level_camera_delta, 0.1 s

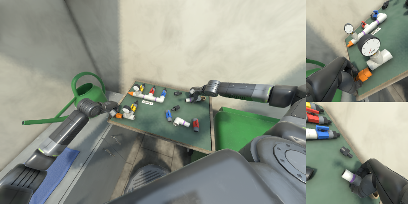R 285 559 502, 0 100 0, -15 0 99, 16, tips 15 24 124, 16 67 125, 6 43 67, -10 40 59, -22 40 54. L -243 560 371, -1 100 0, -28 0 -96, 5, tips 15 -31 124, 16 -59 125, 6 -44 67, -9 -40 59, -21 -39 54. Base. Head -20 49. Camera 599, 0 76 65, 100 0 0

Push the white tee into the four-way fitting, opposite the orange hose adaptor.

R500493500500500500485t501517496i502484496m500500498r500501498l500501498 L500500500500500500495t502484495i502517494m500500498r500499498l500499498
